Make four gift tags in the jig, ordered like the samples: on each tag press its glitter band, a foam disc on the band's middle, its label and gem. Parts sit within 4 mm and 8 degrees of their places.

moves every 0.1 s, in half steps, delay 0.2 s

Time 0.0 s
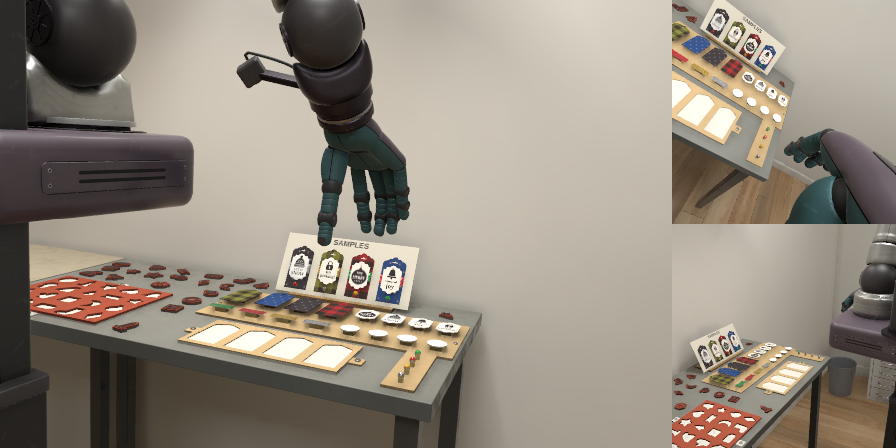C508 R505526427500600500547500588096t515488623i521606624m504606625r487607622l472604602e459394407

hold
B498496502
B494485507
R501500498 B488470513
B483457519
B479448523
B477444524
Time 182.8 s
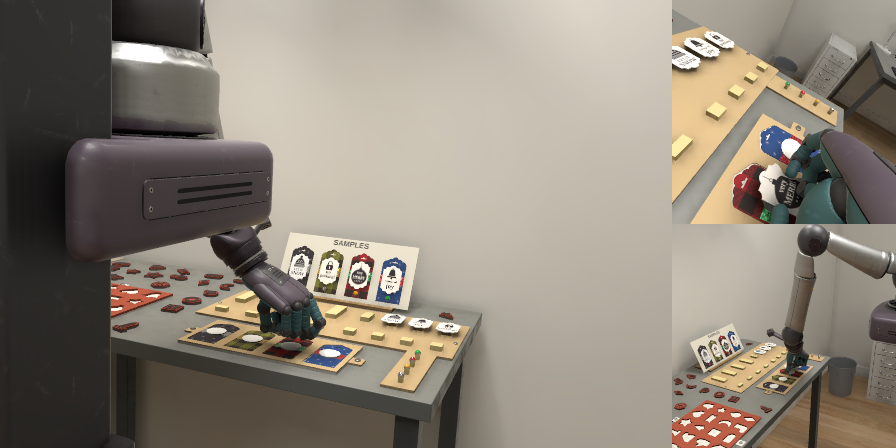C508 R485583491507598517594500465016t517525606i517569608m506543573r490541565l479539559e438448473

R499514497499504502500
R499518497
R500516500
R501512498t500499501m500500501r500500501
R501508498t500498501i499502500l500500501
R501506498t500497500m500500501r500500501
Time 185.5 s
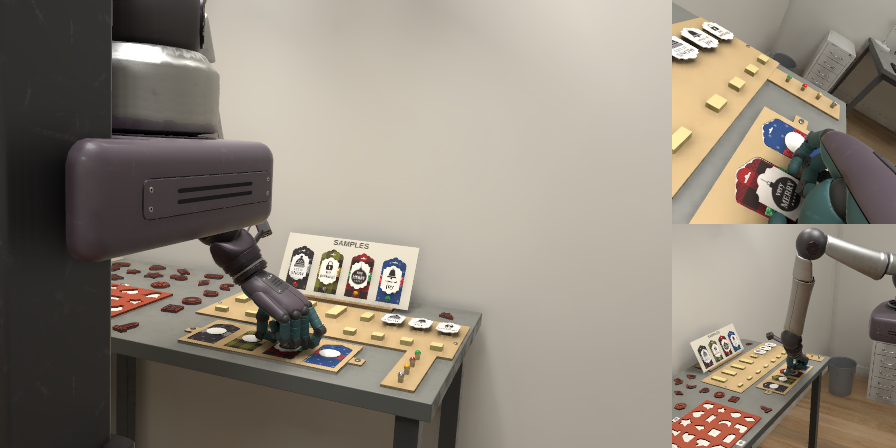C508 R485586491506598517593500463027t516518606i516575608m506543574r490540566l478539559e440450474

R464498515479498524500
R471502512484498517500
R485510505
R494514500
R499516497
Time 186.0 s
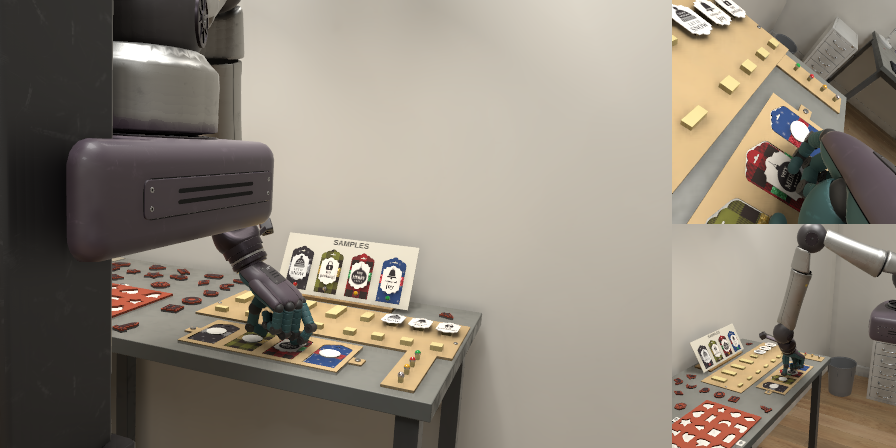C508 R480585493493600504593508463027t516518606i516575608m506543574r490540566l478539559e454447474

hold
hold
hold
R498498499
R499484502i499502503e500486496
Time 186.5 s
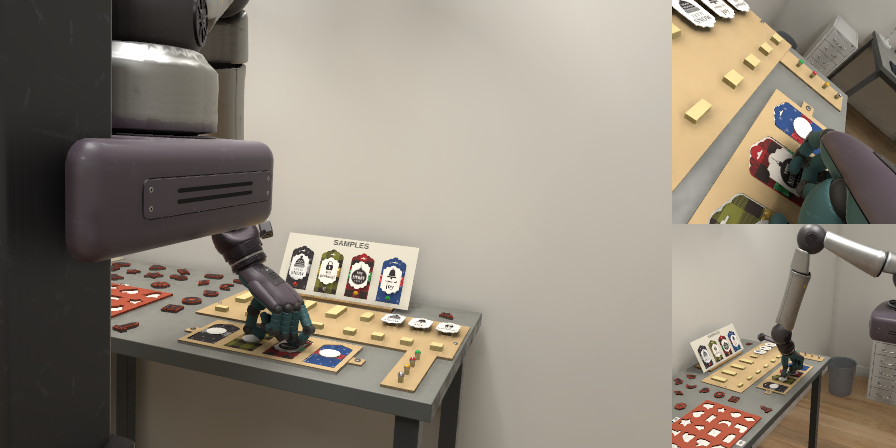C508 R479586493493600503593508463026t516518606i517574605m506543574r490540566l478539559e455448475

R515474510i499502503e507478492
R535466525500500500500i499502503e523478492
R566466544499500497500i500500501
R589470562500500496500i500499499
R604480573
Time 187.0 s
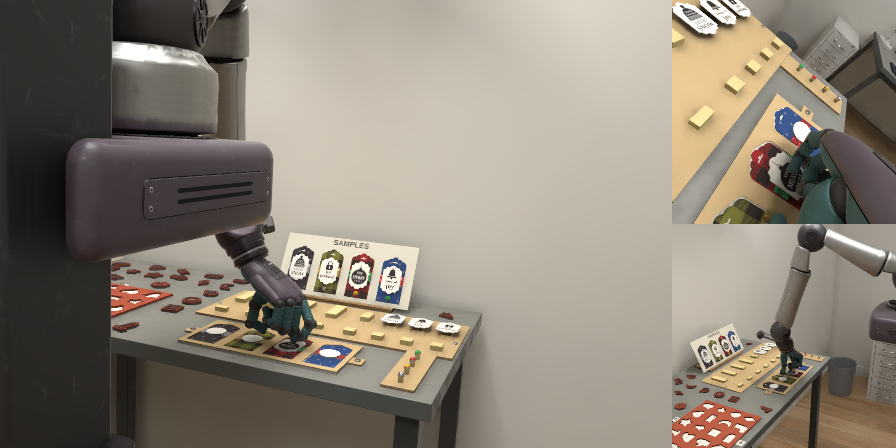C508 R480583494492600503593508463027t516518606i516577609m506543574r490540566l478539559e456446474

R612488576500500496500
R613494578500498496500e562544506
R613498578498498495500e556552506
R611502578498498495500
R613504578
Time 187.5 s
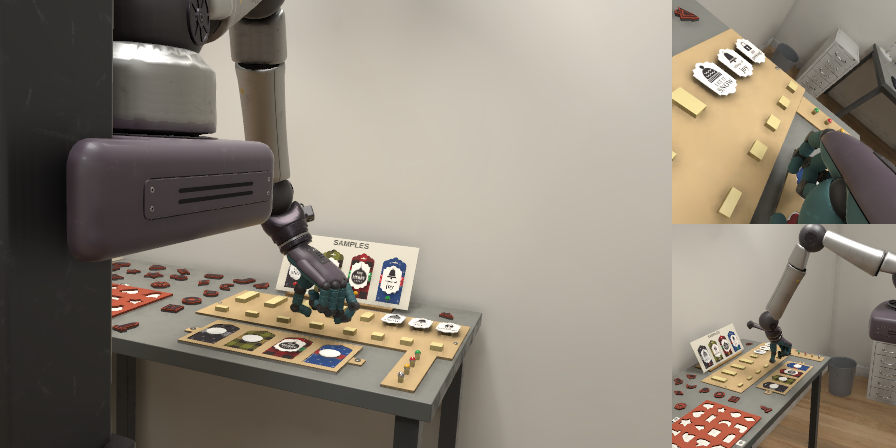C508 R500580508495600502593505463027t516518606i516576608m506543574r490540566l478539559e469448474

R613508578500500496500
R609510577500500496500
R593512564500498494500
R571510548
R543506528
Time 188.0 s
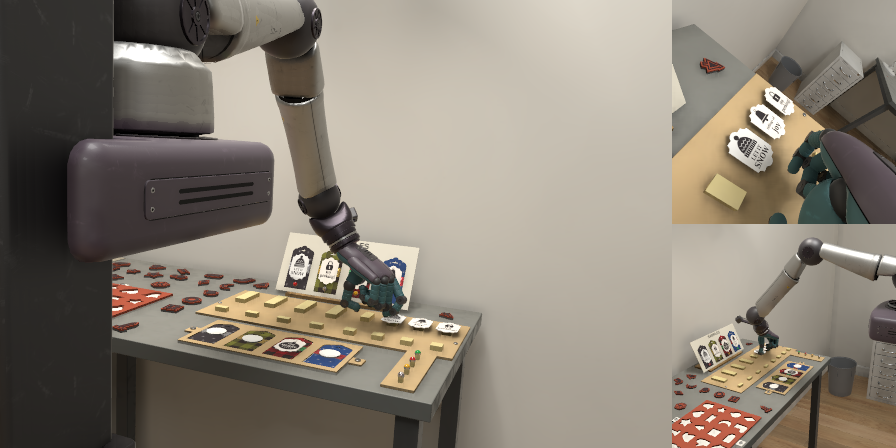C508 R522581524498600500593502464027t516518606i516576608m506543574r490540566l478539559e480463474

R521502513501500498500
hold
hold
hold
hold
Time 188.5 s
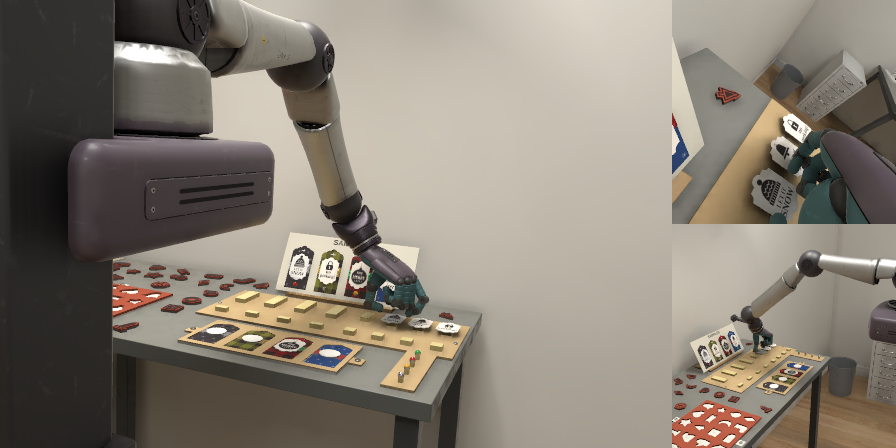C508 R531582531500600500594500465027t516518606i516576608m506543574r490540566l478539559e484472474

R501508498
R501516498
R501520498
R503516499
R501510498
R501506498
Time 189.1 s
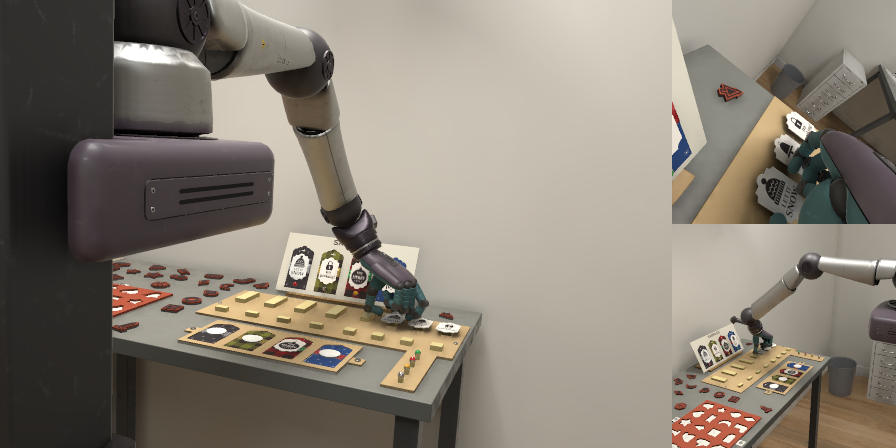C508 R531585531500600500593500464027t516518606i516576608m506543574r490540566l478539559e484474474

hold
R501506498502500501500
hold
Rt500504500i500496501
R498504499
Rt501504500
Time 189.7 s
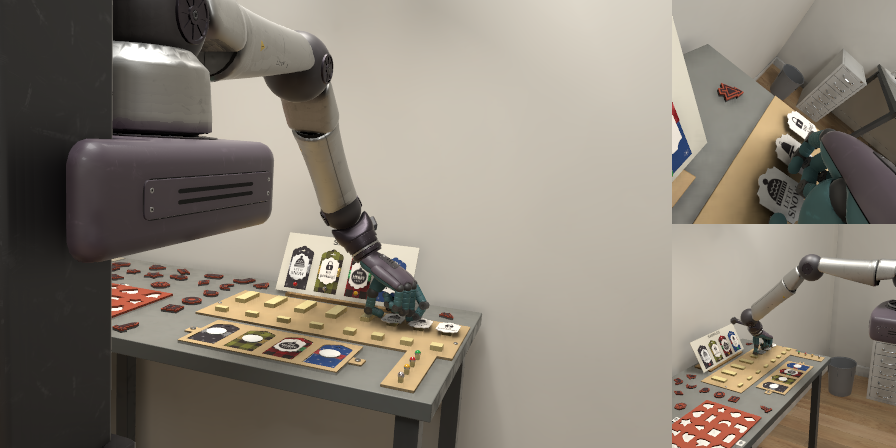C508 R531585531501600500593499464026t516518606i516575607m506543574r490540566l478539559e484476474

Rt500499500i500500501
Rt500501500i500499500m500500498r500500498l501500499
Rm500500497r500500497l501500497
Rt500503499i500497499m500500497
Rt501504499i501496499m500500497r500500497l500500497
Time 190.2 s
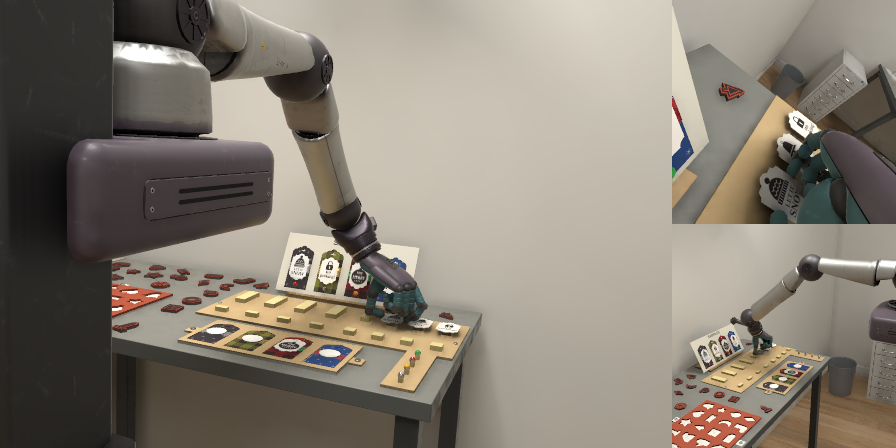C508 R531585531501600500593500464022t516520606i517572607m506543574r490540566l479539559e484476474

R502498496m500500497r500500497l500500498
Rm500500497l500500498
Rm500500497r500500497l500501498
R501498498m500500497l500501498
R501496498
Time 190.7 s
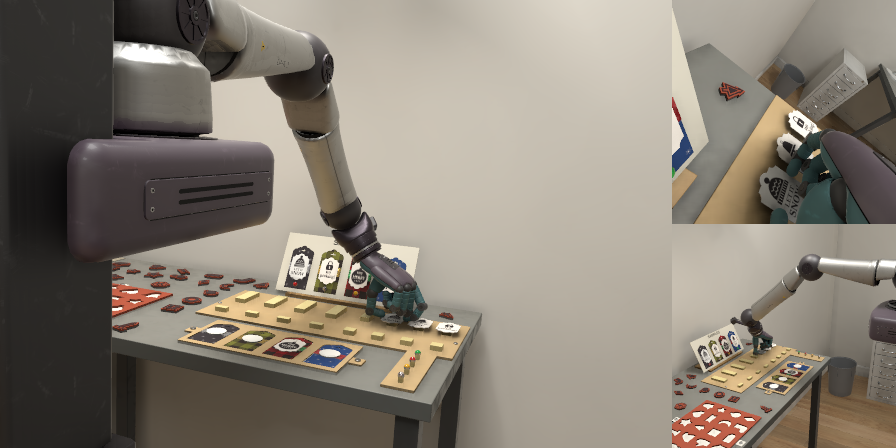C508 R531585531500600501593500464021t516522606i517571607m506543569r490540561l479539555e484476474

Rm500501498r499501498l500501499
hold
Rt500504499i500497500l500501499
R499496497i500498500m500500499r500501499
Ri500498500
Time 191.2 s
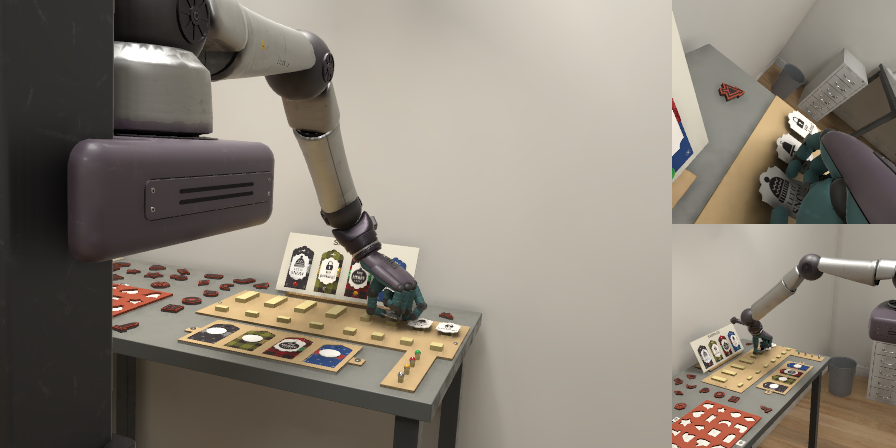C508 R531585531500600501593500464018t517524606i518568606m506544565r490541558l478541553e484475474

R499494497t500502500i500498500
R501494498m500500501r500500501l501499501
R501492498i500499501m500500502r500500502l501499502
R502492496m500500503r500500503l501499503
R500490496t501500501m500499504r500499503e494496504
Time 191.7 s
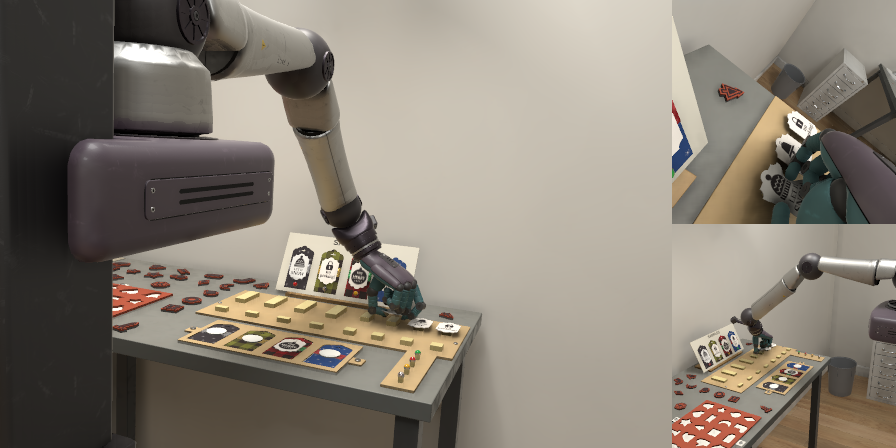C508 R531585531500600501593500464013t517527605i518566606m506544565r490542557l478541552e484475474

R500490496m500499504r500499503l500499502
R497488497l500499502
R484486491m500500502r500500502l500499502
R465482486503500499500m500500502r500500502
R431480474505500498500l500500501
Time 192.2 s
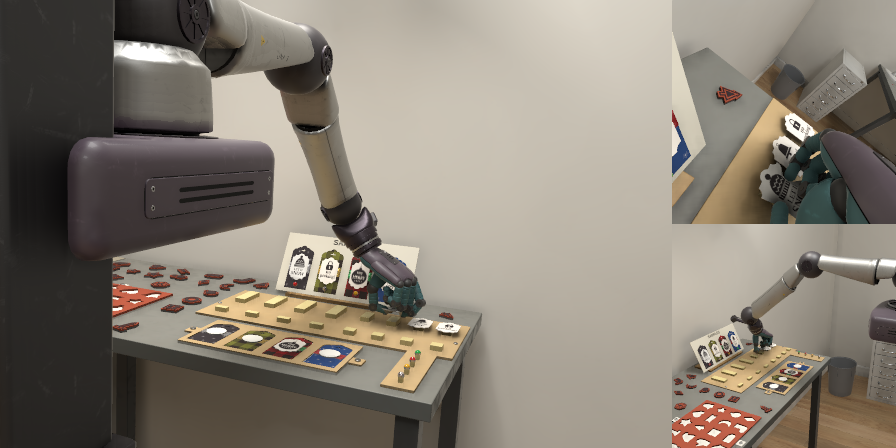C508 R531583531500600500593500464012t518527606i518565607m506543570r490541562l479540556e484473474

R403480463506500496500
R382482456508500497500m500500501r500500501l501500501
R374484453508500497500e418432505
R371488452507500499500e412442503
R371492450507500499500
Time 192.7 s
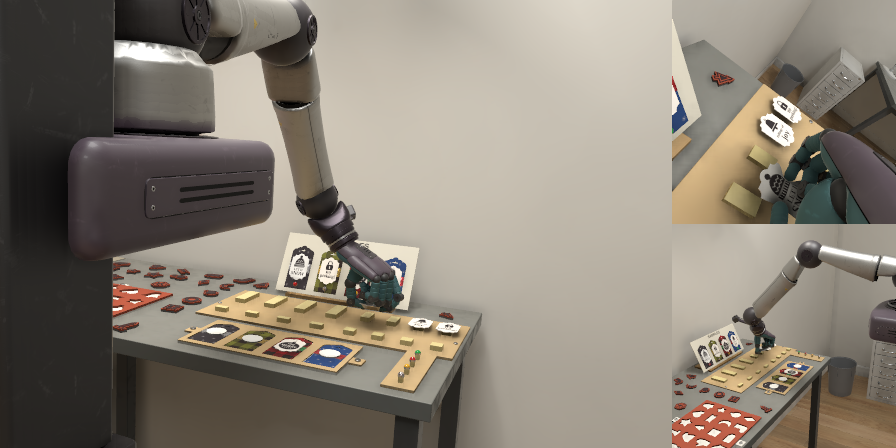C508 R518580527502600504594500465012t518527606i518565607m506543572r490541564l478539558e476461475

R371494450507500499500
R373498451508500497500
R373500452508500497500
R373502451
R371504452507500499500e409488491
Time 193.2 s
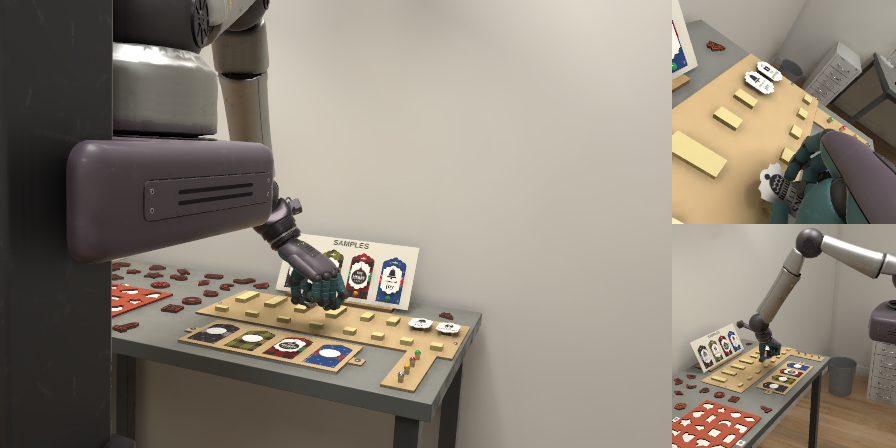C508 R492578518503600509594500465012t518527606i518565607m506543572r490541565l479539558e459451475

R371508450507500499500m500500501e406492488
R373512452508500497500
R379518453508500497500
R401520462
R428518471505500498500
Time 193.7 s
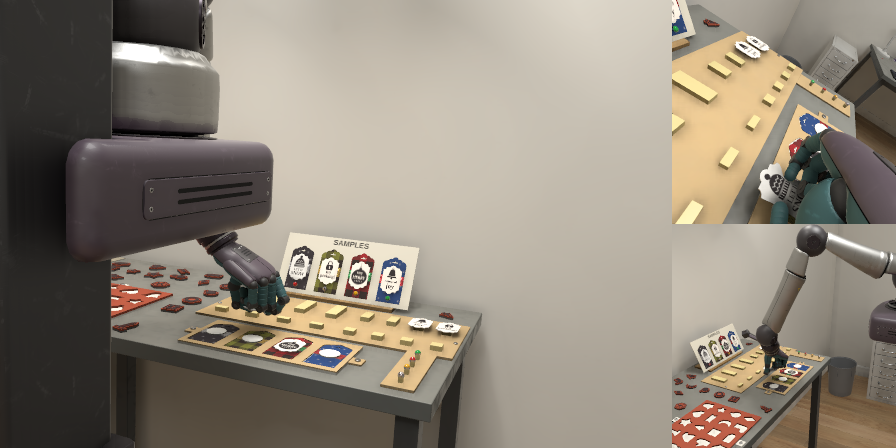C508 R467579509505599514594500465012t518527606i518565607m506543573r490541565l479539558e441448473

R460512482
hold
hold
hold
hold
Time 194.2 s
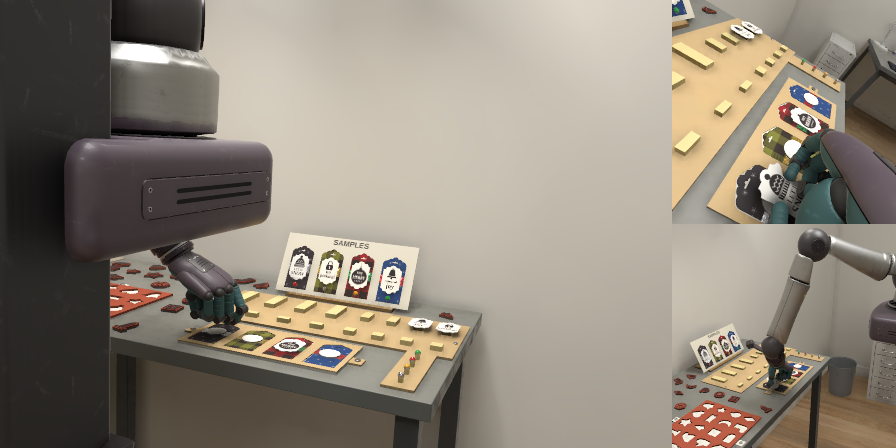C508 R453583504507598517594499465012t518527606i518565607m506543573r490541565l479539558e431451472

R501506498499496502500
R501512498499494502500
R501516498499494502500
R501514498
R500510500t500499500i500501500r500500501l500500501
R501508498502498501500t499497500i499504500m500501501
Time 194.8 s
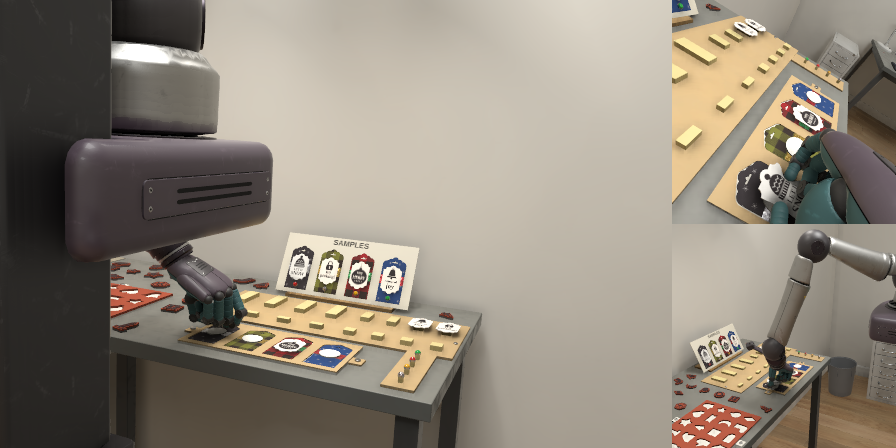C508 R453584504506598517594500467012t518527606i518565607m506543573r490541565l479539558e431452472

R501506498t499495500i499506500r500500501l500500501
R501506498
hold
R501502498t499496500i499504500
Rt499496500i499505500
